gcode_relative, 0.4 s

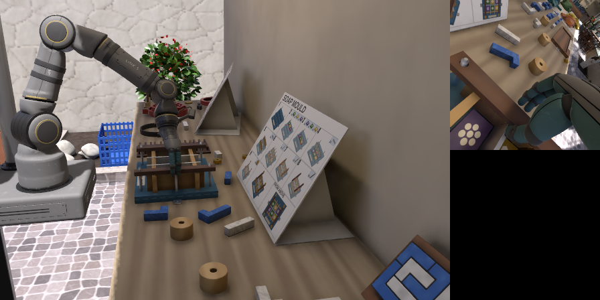R 426 -84 85, 2 7 -100, 0 -100 -7, 33, tips 13 16 105, 18 62 106, 4 62 105. Base. Camera 367 -1142 490, 17 93 -32, 98 -18 0

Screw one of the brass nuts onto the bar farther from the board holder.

G91 G1 X-0.4 Y-0.1 Z31.2 A0.0 B0.0 C0.0 S32.8
